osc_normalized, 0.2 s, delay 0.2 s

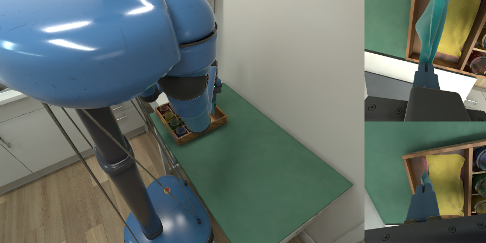R 453 127 186, 14 -1 -99, -99 5 -14, 2. L 464 327 187, 14 -1 -99, -99 4 -14, 2. Base. Camera -114 -553 920, 33 62 -71, 84 -53 -7

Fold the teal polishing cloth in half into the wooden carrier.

[0.002, 0.003, -0.008, 0.000, 0.000, 0.000, 1.00, 0.002, 0.004, -0.009, 0.000, 0.000, 0.000, 0.97, 0.000, 0.000, 0.000]
